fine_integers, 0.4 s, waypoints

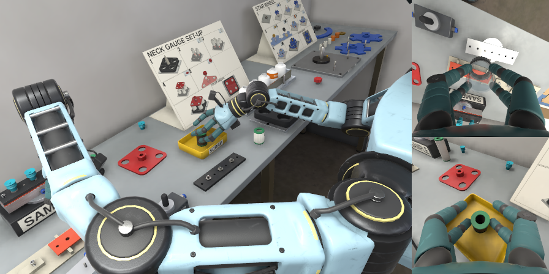R 639 -65 53, 67 49 -55, 59 -80 0, 42, tips 19 -30 131, 19 29 132, -19 24 131, -19 -24 130. L 551 377 165, 0 0 -100, -35 94 0, 27, tips 20 22 130, 19 -21 130, -19 -24 130, -19 25 130. Base. Camera 28 540 608, 58 -60 -56, -76 -65 -9
63907,-6505,5257,-24064,-7950,-12987,4250,1857,-3010,13132,1857,2859,13151,-1857,2364,13053,-1857,-2404,13041,55089,37725,16507,5604,-30901,-25,2715,1959,2186,12972,1857,-2149,12972,-1857,-2401,12976,-1857,2505,13006,0,0,0

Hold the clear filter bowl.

63690,-6679,6769,-24000,-7962,-12847,6129,1857,-3894,13107,1857,3888,13124,-1857,3918,13128,-1857,-3895,13129,55057,37700,16512,5633,-30888,24,1164,1769,423,12368,2357,851,11572,-1457,1088,11091,-1457,-1197,11059,16,20,0
